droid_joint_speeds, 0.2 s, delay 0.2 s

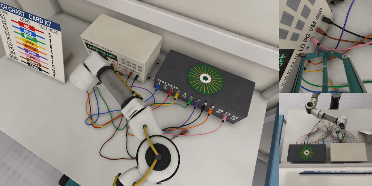R joints 101 21 -93 86 -116 75 68, 710 27 17, 53 2 -85, -85 -2 -53, 0, tips 0 -8 199, 3 1 199, -4 1 200. Torso joints 253. Base. Camera 386 -288 724, 40 21 -89, 47 -88 0

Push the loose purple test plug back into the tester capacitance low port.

[-0.01, 0.07, -0.02, 0.11, -0.11, -0.10, 0.01, 0.91, 0.000, -0.065, 0.014, 0.082, 0.051, 0.015, -0.083, 0.051, 0.020, 0.000, 0.000, 0.000, 0.00]
